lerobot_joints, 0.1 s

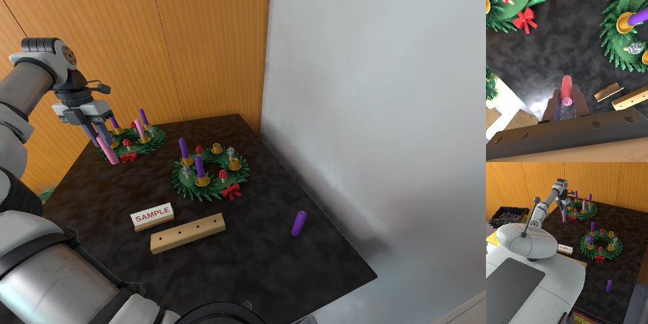R joints -53 116 87 54 70 108 12, 803 243 204, 0 0 -100, -29 -96 0, 21. Torso joints 666. Base. Head -18 38. Camera 252 -27 470, 75 -25 -62, -31 -95 0
{"j1.pos": -53.1, "j2.pos": 116.1, "j3.pos": 86.5, "j4.pos": 53.8, "j5.pos": 70.4, "j6.pos": 107.7, "j7.pos": 12.0, "grip.pos": 19, "t1.pos": 666.0, "forward.pos": 0.0, "left.pos": 0.0, "turn_left.pos": 0.0, "pan.pos": -18.2, "tilt.pos": 38.1}

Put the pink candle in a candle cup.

{"j1.pos": -52.2, "j2.pos": 117.8, "j3.pos": 86.7, "j4.pos": 60.7, "j5.pos": 66.2, "j6.pos": 105.9, "j7.pos": 1.4, "grip.pos": 16, "t1.pos": 666.1, "forward.pos": 0.0, "left.pos": 0.0, "turn_left.pos": 0.0, "pan.pos": -18.2, "tilt.pos": 38.1}
